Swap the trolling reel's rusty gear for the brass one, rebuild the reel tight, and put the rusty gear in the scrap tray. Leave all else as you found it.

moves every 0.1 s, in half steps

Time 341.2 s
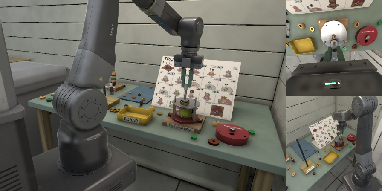C519 R546559450500600500590500457017e481451407

R496520501498500497500
R496520501498500497500
R497522502499500498500
R497524502
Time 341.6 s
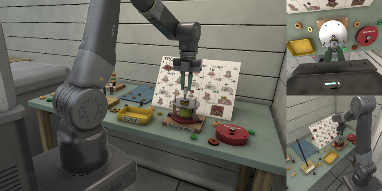C519 R546562450503600499590497457017e482451408

R498524501502500503500
R500524500503500505500
R502522499
R502520499
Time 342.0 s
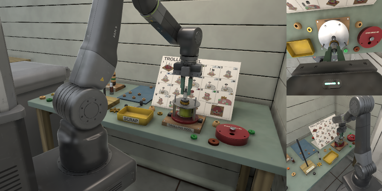C519 R546567450500600500590500457017e484453410

R499516498
R500512500
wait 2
R500504500500500500513
hold
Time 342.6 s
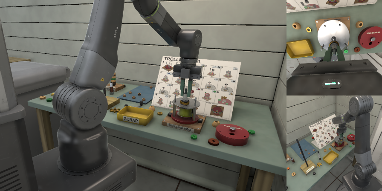C519 R546569450500600500590500457017e485453411

hold
hold
R499500498
R499488498
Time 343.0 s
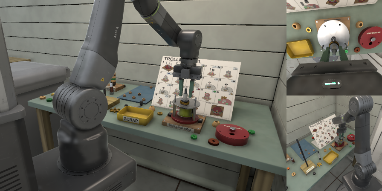C519 R546569450500600500590500457030e485453411

R499474498
R497456499
R500444500500500500505
R511452495
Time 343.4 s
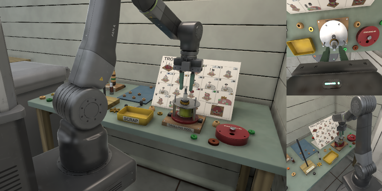C519 R546562450500600500590499457030e482451407

R524472486
R547498473
R568518461
R580536454
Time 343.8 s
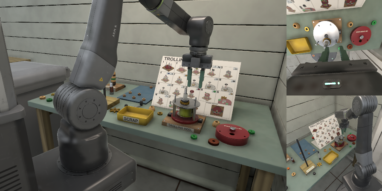C519 R556558445500600500590500457035e486452407

R583544451
R585548450
R584552453
R580556454
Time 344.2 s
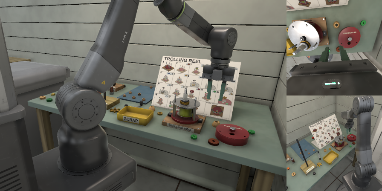C519 R574568434500600500590500457035e502459409

R576560456
R566562462
R550562471
R529550483
